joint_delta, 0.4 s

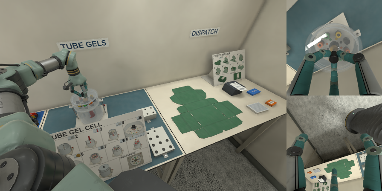R joints 6 115 19 106 -107 133 65, 308 -459 1346, 0 0 -100, 0 100 0, 142, tips 0 -82 147, 71 41 147, -71 41 147. L joints 103 83 -110 69 -118 102 95, 374 676 1073, 0 0 -100, -78 62 0, 18, tips 0 16 146, 15 -9 146, -15 -9 146. Torso joints 506. Base. Head 33 40. Camera 96 47 1550, 64 41 -65, 54 -84 0

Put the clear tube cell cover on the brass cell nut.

L479493494495511476454485t500481490i478514485m522513486 B500500500
